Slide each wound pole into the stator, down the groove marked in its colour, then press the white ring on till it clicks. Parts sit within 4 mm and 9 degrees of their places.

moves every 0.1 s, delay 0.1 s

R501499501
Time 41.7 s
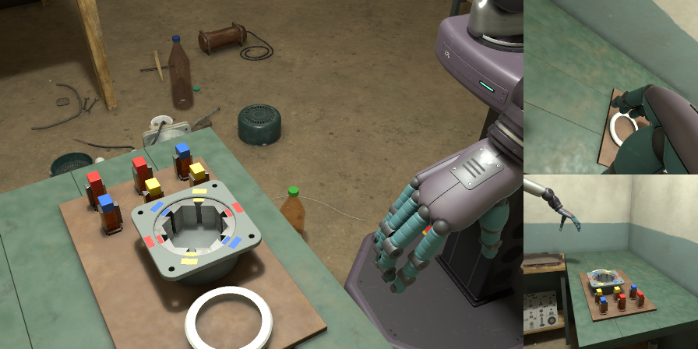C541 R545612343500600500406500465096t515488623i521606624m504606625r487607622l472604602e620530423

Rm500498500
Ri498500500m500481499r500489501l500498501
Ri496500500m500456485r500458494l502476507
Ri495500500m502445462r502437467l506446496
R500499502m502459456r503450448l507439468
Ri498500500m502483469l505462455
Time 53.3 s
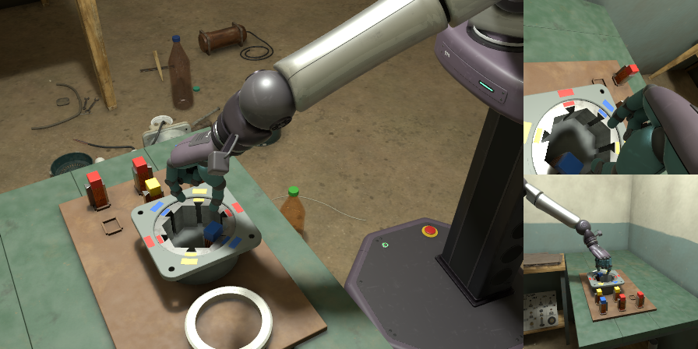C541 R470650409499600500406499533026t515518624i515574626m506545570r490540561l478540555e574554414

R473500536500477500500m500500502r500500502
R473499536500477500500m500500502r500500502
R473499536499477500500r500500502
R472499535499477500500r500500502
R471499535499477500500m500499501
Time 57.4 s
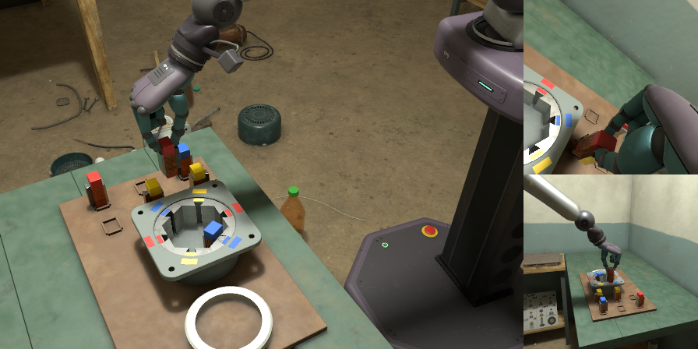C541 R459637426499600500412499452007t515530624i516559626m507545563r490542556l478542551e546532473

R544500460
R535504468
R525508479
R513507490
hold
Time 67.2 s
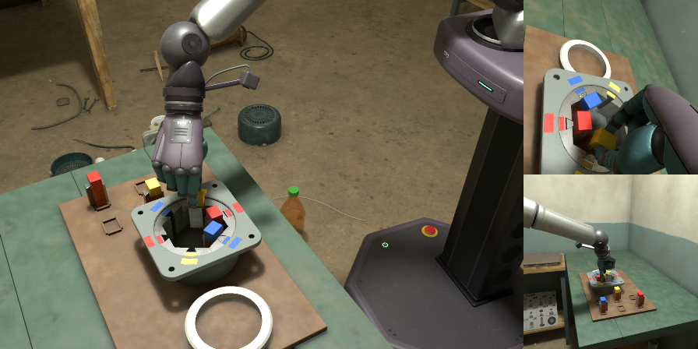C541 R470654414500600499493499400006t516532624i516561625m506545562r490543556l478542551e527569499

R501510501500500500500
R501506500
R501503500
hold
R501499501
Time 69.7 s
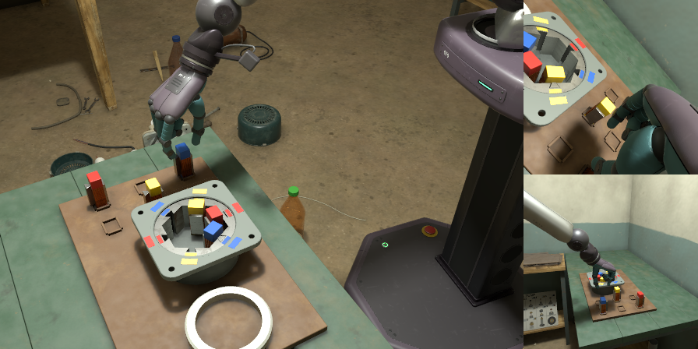C541 R462651445500600500427500431024t515519624i515574625m506544574r490540566l478539559e538546505

R495506527500520500500
R496510521501517500500
R498508512501511500500
R499504506
hold
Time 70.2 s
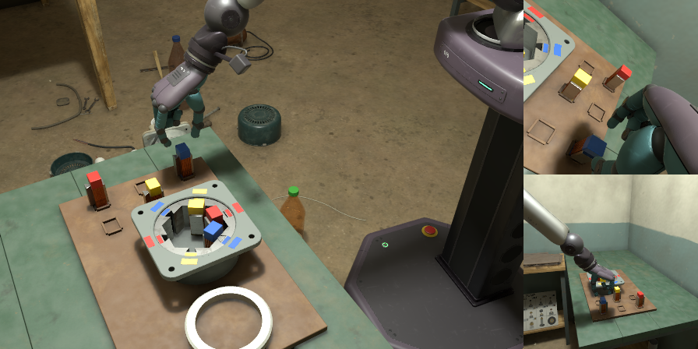C541 R460654454501600500412500452024t515519624i515574625m506544574r490540566l478539559e540541498

hold
hold
R501506500t500505500i500495500
R501512500
R501516500t500505500i500495500
R501514499t500504500i500495500
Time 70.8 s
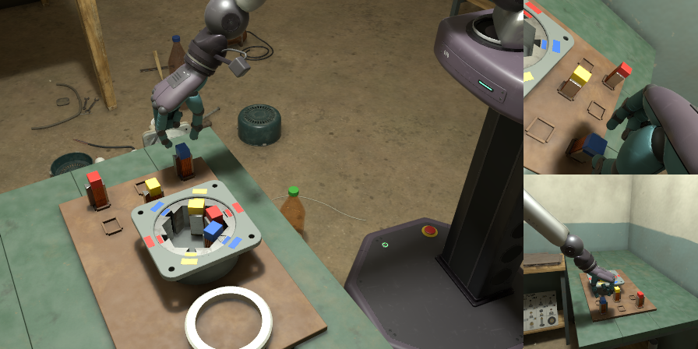C541 R460656455500600500412500452019t515523624i515570625m507544574r490540566l478539559e539542497

R501510499t500504500i500495500
R501507500t499504500i500495500
Rt499504500i500495500
Rt499505500i500494500
Rt500505500i500494500
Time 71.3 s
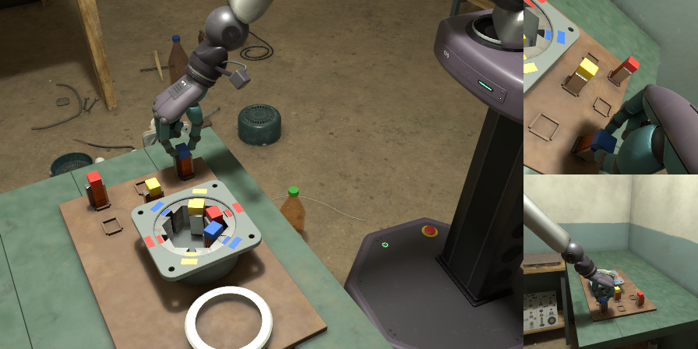C541 R460661454500600500412500452010t515528624i515563626m507544574r490540566l478539559e537545497

Rt500503499i500497499
Rt501509497i502491497m500500498r500500498l501500499
Rt502516495i503485494m500500497r500500497l501500497
R501499500t502518495i503484494m500500497
Rt502518495i503483494m500500497r500500497l501500497
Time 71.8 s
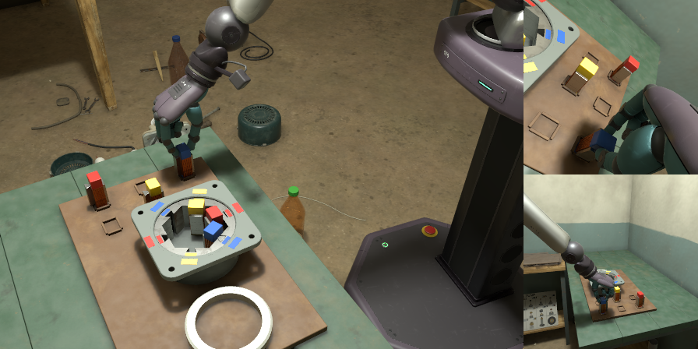C541 R460661455500600500412500452007t515530624i516560625m507544572r490540565l479539558e537545497

R501495500t502518494m500500497r500500497
R501489500500501501500i502483494m500500497l500500498
R501477500500506501500m500500497r500500497l500500498
R501466500500511500500
R501457499500517500500m500500497r500500497l500501498
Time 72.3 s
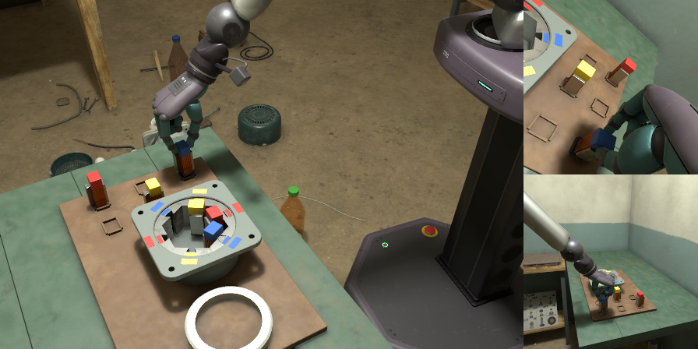C541 R460658454500600500411500454006t515531624i516561626m507544568r491540560l479539554e539542496

R502455495500520499500
R502458485500522500500t502516495m500500497r499501498l500501498
R502465474500523500500
R503477464500523500500
R503487457500523500500m500501499r500501499l500501499
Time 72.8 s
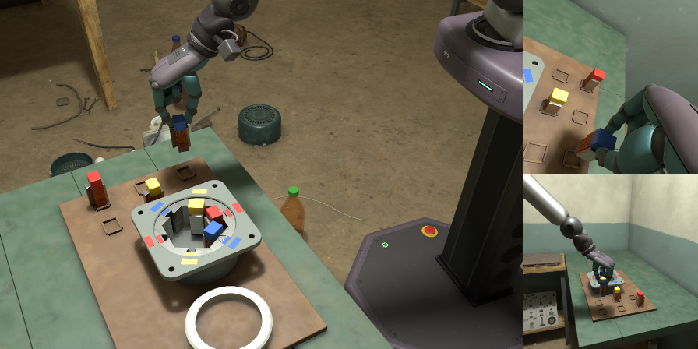C541 R460640450501600500402501482006t515531624i516561626m507544564r490541557l479541551e550529472

R503494454501523500500
R503497453501523500500
R503498453501523500500r500502499e523530433
R503498453500523501500e520533443
R503499454500523501500e516535451
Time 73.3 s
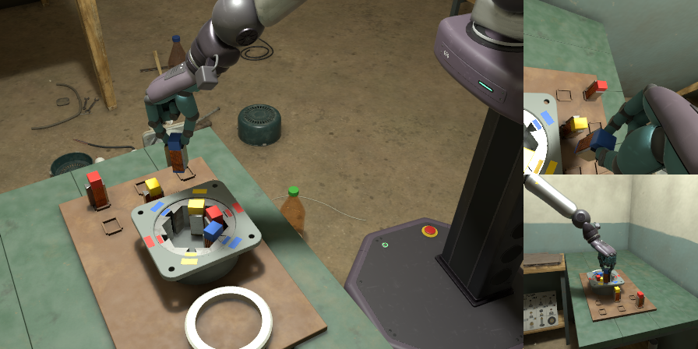C541 R461637430501600499402501518006t515531624i516561626m507545563r490542556l478542551e562535437

R503500455500523500500e512536459
R504504462500520500500e506535468
R503508471500516500500e501532477
R502508485500510500500e499522487
R501503495e498510495
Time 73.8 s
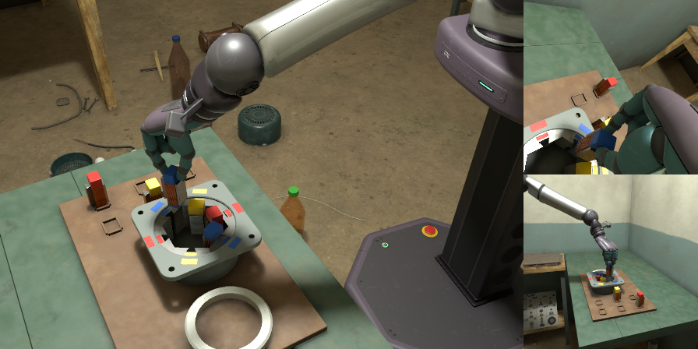C541 R463639411500600499412501548006t515531624i516561626m507545563r490543556l478542550e567550420

R501500500e498503499
R501498501500500500500e499501500
Re499502500
hold
hold
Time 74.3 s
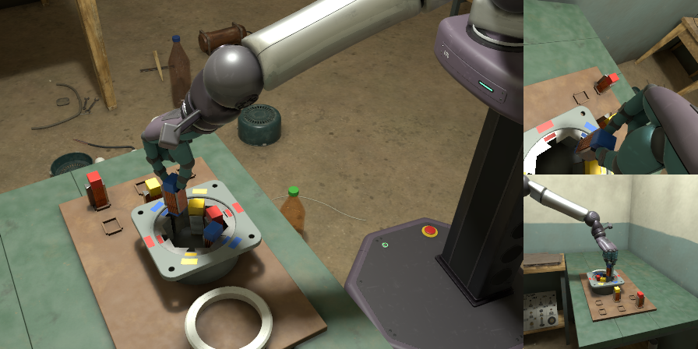C541 R463640409500600500415501552006t515531624i516561626m507545563r490543556l478542550e567553419

R501500502500502502500
R501501502501504503500
R501505502501504502500
R501508502t503516495
R501512502500501500500
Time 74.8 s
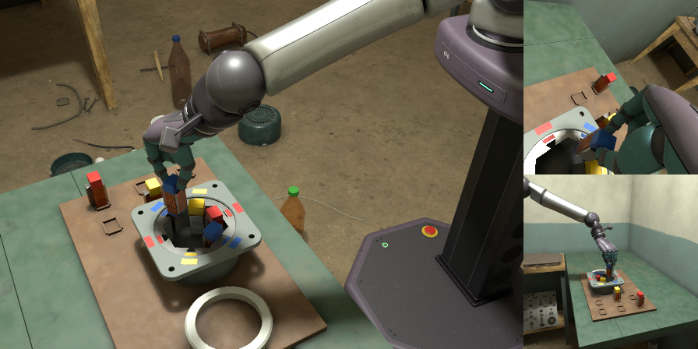C541 R463641409498600501416498555006t515531624i516561626m507545563r490543556l478542550e568555417

R501514502
R501514501
R500514501
R500516501
R500518502
